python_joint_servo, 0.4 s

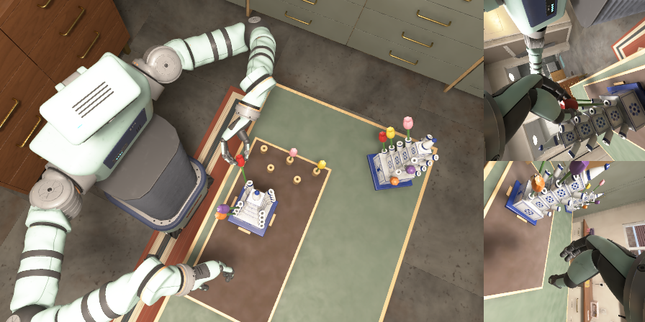R joints 107 80 -66 110 112 -73 12, 552 -190 204, 36 -21 -91, 50 87 0, 41, tips 12 12 105, 18 66 106, 3 66 105. L joints 65 72 -19 124 137 -67 -68, 440 104 205, 63 -53 -56, 65 76 1, 17, tips 13 -23 104, 17 -53 105, 3 -52 105. Torso joints 149. Base. Camera 590 -129 1102, -15 25 -96, 86 52 0
right.servo_j([1.865, 1.405, -1.148, 1.917, 1.961, -1.277, 0.204])
right.gripper.move(0.041)
right.move_thumb(0.012, 0.012, 0.105)
right.move_index(0.018, 0.066, 0.106)
right.move_middle(0.003, 0.066, 0.105)
left.servo_j([1.130, 1.264, -0.327, 2.172, 2.397, -1.164, -1.180])
left.gripper.move(0.017)
left.move_thumb(0.013, -0.023, 0.104)
left.move_index(0.017, -0.053, 0.105)
left.move_middle(0.003, -0.052, 0.105)
torso.move(0.149)
base.move(0.000, 0.000, 0.000)

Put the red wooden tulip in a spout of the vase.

right.move_thumb(0.013, 0.012, 0.105)
left.servo_j([1.124, 1.257, -0.333, 2.172, 2.385, -1.160, -1.184])
left.gripper.move(0.002)
left.move_thumb(0.014, -0.033, 0.101)
left.move_index(0.017, -0.046, 0.103)
left.move_middle(0.003, -0.050, 0.104)
